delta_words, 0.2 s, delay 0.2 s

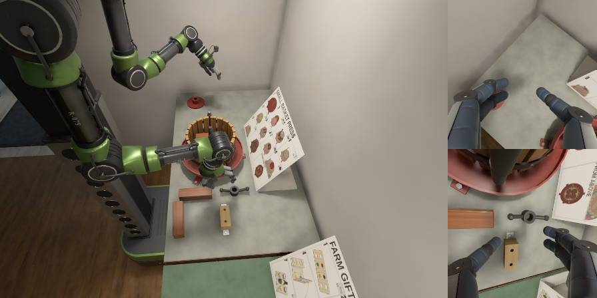R -1 819 490, 32 94 9, 91 -33 25, 68, tips 0 -43 145, 12 42 147, -12 42 146. L -41 709 1081, 32 90 28, 64 0 -76, 45, tips 0 31 145, 12 -30 147, -12 -30 146. Base. Camera 950, 1 78 63, 100 -1 0

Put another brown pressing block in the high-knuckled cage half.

R left 38 down 26 near 3 tipnear 8 ccw 31 tipright 1 open 1t500500500i500501500m500500500 L right 0 close 1t500500500i500501500m500500500 B500500500
